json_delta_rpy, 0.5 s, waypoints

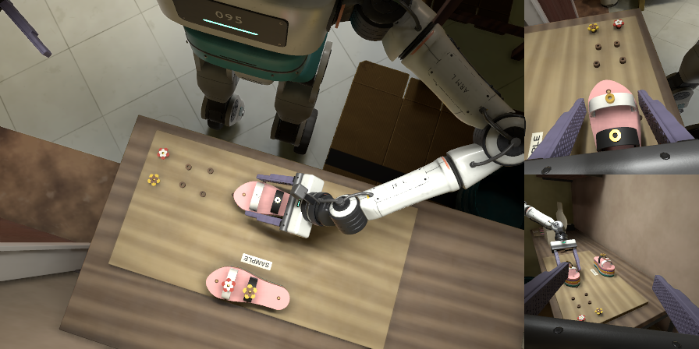R 327 -372 338, 52 84 -17, 84 -54 -10, 128. L 391 118 89, 0 -72 -69, -100 1 0, 80. Base. Camera 491 167 1072, -15 -5 -99, -29 96 -1

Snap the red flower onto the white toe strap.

{"right": {"position": {"x": 0.0, "y": 0.0, "z": -1.4}}, "left": {"position": {"x": -1.9, "y": -11.0, "z": 30.0}, "rotation": {"roll": 0.6, "pitch": -0.2, "yaw": 0.0}, "grip": 0.36}, "base": {"forward": -0.3, "left": 0.0, "turn_left": 0.0}}
